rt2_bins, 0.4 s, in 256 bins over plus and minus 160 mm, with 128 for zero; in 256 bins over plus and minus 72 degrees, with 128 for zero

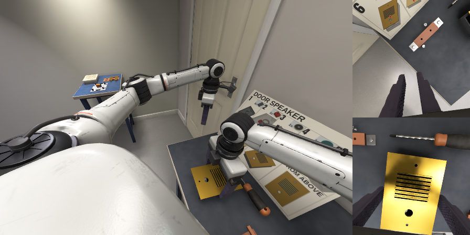R 380 116 61, 0 0 -100, -51 -86 0, 112. L 553 310 125, 0 0 -100, -87 -50 0, 24. Base. Camera 129 63 518, 53 57 -62, 73 -68 0

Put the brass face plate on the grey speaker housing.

0 131 134 125 128 128 128 52 128 128 128 128 128 128 207 128 128 128
